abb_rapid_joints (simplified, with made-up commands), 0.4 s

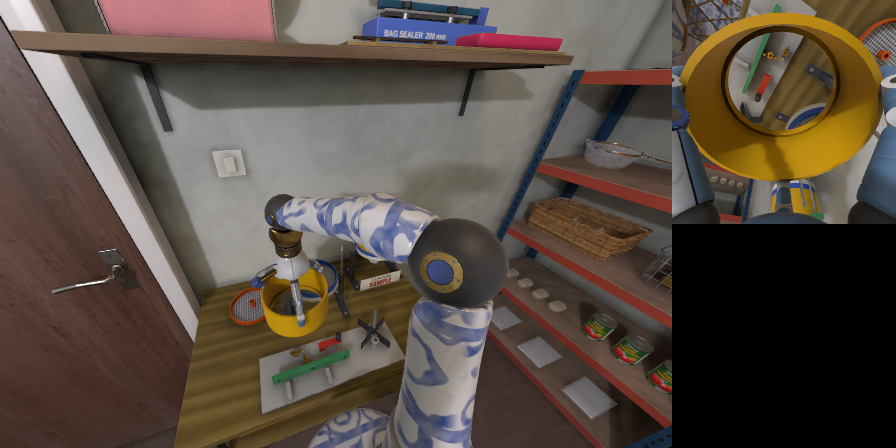R joints 48 18 75 102 -20 72 33, 451 94 1143, 4 -1 -100, 100 -2 4, 142, tips 0 -93 139, 80 46 139, -81 46 139. Torso joints 575. Base. Camera 24 123 1621, 80 -27 -53, -32 -95 0
MoveAbsJ [47.9,18.4,74.8,102.1,-20.0,72.1,32.9], v10, fine, tool0;
g_MoveTo 142.1;
Set_thumb [0.0,-92.6,139.0];
Set_index [80.3,46.2,139.2];
Set_middle [-81.1,46.1,138.7];
Set_torso [575.4];
Set_base [0.0,0.0,0.0];

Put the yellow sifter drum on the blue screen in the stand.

MoveAbsJ [40.8,28.7,66.3,83.0,-27.0,83.1,26.4], v300, fine, tool0;
Set_thumb [-2.0,-75.6,146.0];
Set_index [60.2,35.2,147.2];
Set_middle [-55.1,29.1,148.7];
Set_base [-0.1,-0.1,0.0];
